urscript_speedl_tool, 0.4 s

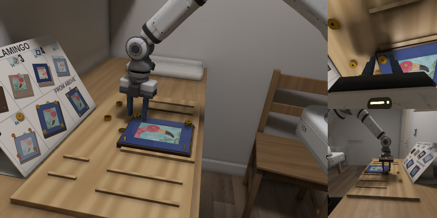R -59 390 751, -1 100 1, 96 1 -29, 40. Camera 444, 3 44 90, 100 -8 0

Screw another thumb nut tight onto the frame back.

speedl(in_tool([0.060, -0.072, -0.079, -0.03, -0.01, -1.04]), a=5)
rq_move(163)
